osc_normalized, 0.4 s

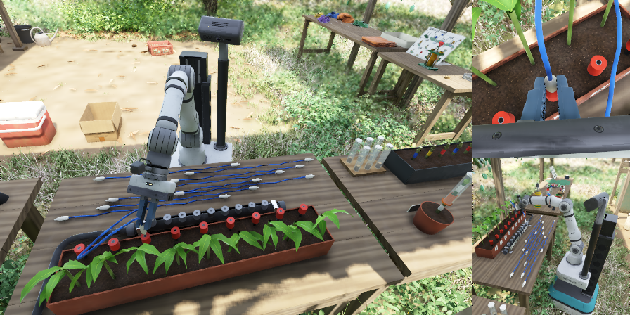R 737 -7 167, 70 -14 -70, -20 -98 1, 12. Base. Camera 1111 208 726, -77 3 -64, -2 100 6

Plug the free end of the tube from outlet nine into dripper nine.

[0.003, 0.002, -0.061, 0.000, 0.000, 0.000, 0.99, 0.000, 0.000, 0.000]
